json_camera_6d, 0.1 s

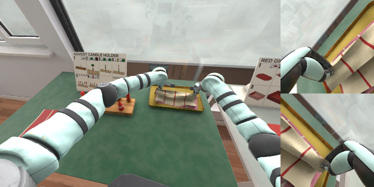R 356 5 679, 3 71 70, 25 -69 68, 0, tips 13 37 102, 14 48 105, 3 47 104. L 140 -28 721, 3 71 70, -24 69 -68, 0, tips 13 -36 103, 16 -48 105, 4 -46 104. Base. Head 15 38. Camera 587, -4 -69 -72
{"right": {"position": [0.356, 0.005, 0.679], "rotation": [-0.969, -0.149, 0.198, 0.246, -0.689, 0.682], "gripper": 0.000, "thumb": [0.013, 0.037, 0.102], "index": [0.014, 0.048, 0.105], "middle": [0.003, 0.047, 0.104]}, "left": {"position": [0.140, -0.028, 0.721], "rotation": [0.969, 0.151, -0.195, -0.245, 0.688, -0.683], "gripper": 0.000, "thumb": [0.013, -0.036, 0.103], "index": [0.016, -0.048, 0.105], "middle": [0.004, -0.046, 0.104]}, "base": [0.000, 0.000, 0.000], "head": [0.263, 0.662]}

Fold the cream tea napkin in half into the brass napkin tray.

{"right": {"position": [0.355, -0.007, 0.665], "rotation": [-0.971, -0.144, 0.191, 0.234, -0.730, 0.642], "gripper": 0.000, "thumb": [0.015, 0.057, 0.092], "index": [0.016, 0.032, 0.098], "middle": [0.004, 0.042, 0.101]}, "left": {"position": [0.138, -0.040, 0.706], "rotation": [0.971, 0.143, -0.192, -0.235, 0.730, -0.642], "gripper": 0.000, "thumb": [0.016, -0.057, 0.092], "index": [0.016, -0.031, 0.098], "middle": [0.004, -0.040, 0.101]}, "base": [0.000, 0.000, 0.000], "head": [0.265, 0.662]}
